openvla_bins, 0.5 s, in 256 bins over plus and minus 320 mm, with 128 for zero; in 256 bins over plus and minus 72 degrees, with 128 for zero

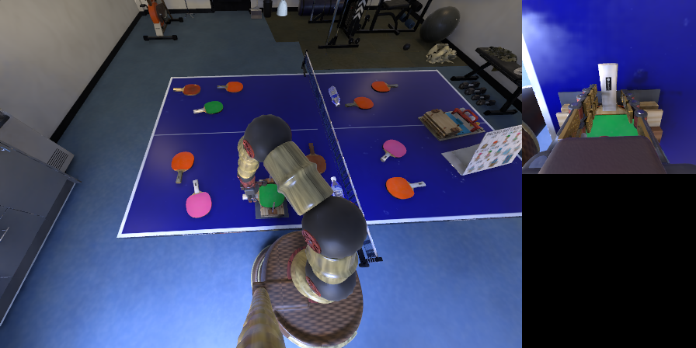R -51 131 1044, 7 48 87, -6 -87 49, 46. Base. Head -3 60. Camera 1038, 0 -49 -87

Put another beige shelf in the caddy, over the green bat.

127 117 108 128 128 128 88 128 128 128 128 128
